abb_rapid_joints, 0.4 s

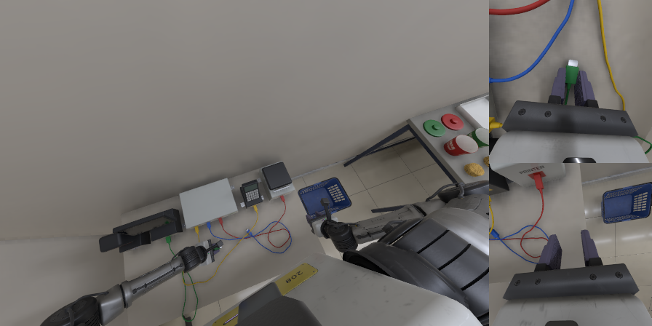R joints -26 68 -63 131 -29 -64 103, 96 -314 161, 42 -7 -91, -16 -99 0, 36. L joints 34 41 -112 97 34 -26 -19, 190 153 20, -9 -42 -90, -98 21 0, 19. Torso joints 652. Camera 209 -26 925, 32 -17 -93, -47 -88 0
T_ROB_R: MoveAbsJ [-25.8,67.5,-63.2,131.1,-28.8,-63.9,102.6], vmax, fine, tool0;
T_ROB_R: g_MoveTo 35.7;
T_ROB_L: MoveAbsJ [34.0,41.2,-111.9,97.1,34.3,-26.3,-19.0], vmax, fine, tool0;
T_ROB_L: g_MoveTo 18.7;
Set_torso [652.0];

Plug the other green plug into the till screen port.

T_ROB_R: MoveAbsJ [-25.8,67.6,-63.2,131.1,-28.9,-63.9,102.6], vmax, fine, tool0;
T_ROB_L: MoveAbsJ [33.3,46.5,-106.6,109.6,30.2,-35.0,-12.4], vmax, fine, tool0;
T_ROB_L: g_MoveTo 0.5;
